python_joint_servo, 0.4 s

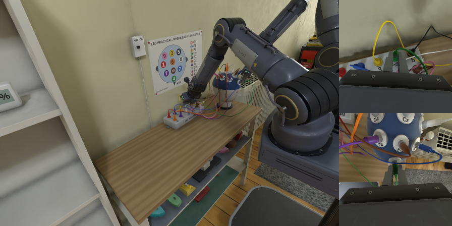R joints 16 26 26 129 -88 45 -114, 426 -233 205, 38 -23 -90, 16 -94 30, 11. L joints -28 75 -24 77 -25 -8 27, 671 -8 79, 63 -23 -74, -34 -94 0, 11. Torso joints 555. Base. Camera -1 703 577, 66 -56 -50, -68 -73 -9
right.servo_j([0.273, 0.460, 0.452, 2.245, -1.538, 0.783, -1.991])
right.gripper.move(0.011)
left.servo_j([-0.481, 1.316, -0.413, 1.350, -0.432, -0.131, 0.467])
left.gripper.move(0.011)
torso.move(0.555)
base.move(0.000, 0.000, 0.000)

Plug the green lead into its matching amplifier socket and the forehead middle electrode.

right.servo_j([0.272, 0.458, 0.453, 2.247, -1.537, 0.786, -1.989])
right.gripper.move(0.000)
left.servo_j([-0.479, 1.351, -0.424, 1.332, -0.418, -0.148, 0.469])
left.gripper.move(0.000)
